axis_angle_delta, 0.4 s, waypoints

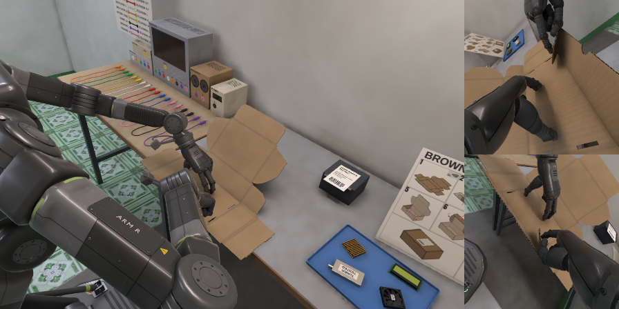R 331 -207 858, -12 -5 -99, 91 39 -13, 0, tips 32 78 94, 29 111 121, 5 40 64, -10 38 59, -22 38 54. L 466 -61 815, 2 -4 -100, -8 100 -4, 96, tips 15 13 122, 23 -106 124, 7 -105 126, -10 -40 66, -22 -39 59. Base. Camera -13 -678 1555, 57 55 -61, 72 -69 6

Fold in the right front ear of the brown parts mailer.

right position: -0.8 0.6 -0.9; rotation: -0.16 0.90 -0.41 0.1; thumb: 0.0 -0.1 0.1; index: 0.0 -0.1 0.0; middle: 0.0 0.0 0.0; ring: 0.0 0.1 0.0; little: 0.0 0.0 0.0
left position: -0.3 0.5 -1.4; rotation: 0.89 0.45 0.06 1.7; gripper: 8.9; thumb: 0.0 -0.5 0.1; index: 0.0 -0.1 0.0; middle: 0.0 1.3 0.1; ring: 0.0 0.0 0.0; little: 0.1 0.1 -0.1
base: 0.0 0.0 0.0
